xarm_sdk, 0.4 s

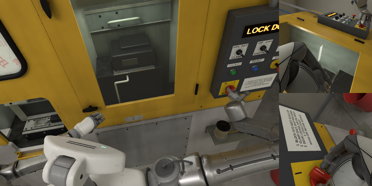R 546 -710 1081, 99 -7 -8, -11 -71 -70, 30, tips 15 28 134, 24 74 136, 6 74 135, -11 74 131. L 499 14 1091, 72 -46 -52, -3 72 -69, 0, tips 22 -48 87, 18 -52 135, 6 -47 80, -11 -43 72. Camera -129 -162 1848, 71 -4 -70, -15 -98 -9
right.set_servo_cartesian([546.0, -710.0, 1080.9, -96.8, -45.3, -89.2])
right.set_gripper_position(243)
right.move_thumb(14.8, 28.0, 134.1)
right.move_index(24.5, 73.8, 135.5)
right.move_middle(6.5, 73.7, 135.2)
right.move_ring(-11.3, 73.9, 131.4)
left.set_servo_cartesian([499.1, 14.1, 1091.1, -127.1, 30.4, -143.4])
left.set_gripper_position(0)
left.move_thumb(22.5, -47.6, 86.7)
left.move_index(18.5, -52.1, 134.6)
left.move_middle(6.5, -47.0, 80.4)
left.move_ring(-10.9, -43.3, 71.8)

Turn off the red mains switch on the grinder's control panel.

right.set_servo_cartesian([545.9, -710.1, 1080.9, -96.8, -45.3, -89.1])
right.set_gripper_position(152)
right.move_thumb(16.0, 33.2, 134.1)
right.move_index(24.5, 66.2, 135.6)
right.move_middle(6.4, 67.4, 135.2)
right.move_ring(-11.2, 67.4, 131.4)
left.set_servo_cartesian([499.3, 14.3, 1090.9, -127.1, 30.4, -143.4])
left.move_thumb(22.7, -47.7, 86.7)
left.move_index(18.1, -52.3, 135.3)
left.move_middle(6.5, -47.0, 81.2)
left.move_ring(-10.9, -43.3, 71.7)
